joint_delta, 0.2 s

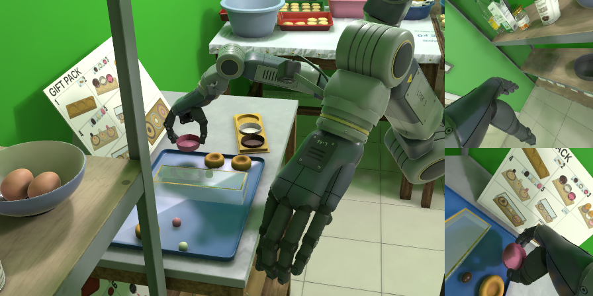R joints 58 19 -26 87 4 -66 8, 465 -489 72, 0 0 -100, 78 -62 1, 56, tips 15 11 124, 24 82 126, 6 82 125, -9 40 58, -21 41 52. L joints -25 55 31 89 -35 -97 0, 593 208 303, 0 0 -100, -94 -34 0, 96, tips 15 12 123, 21 -106 124, 4 -106 125, -13 -107 122, -28 -104 102. Torso joints 699. Base. Camera 881 632 726, -36 -79 -50, -90 43 -4

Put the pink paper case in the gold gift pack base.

R563464530541538488403485t500512499i499495500m500493499r499501499l500500500 B500500500
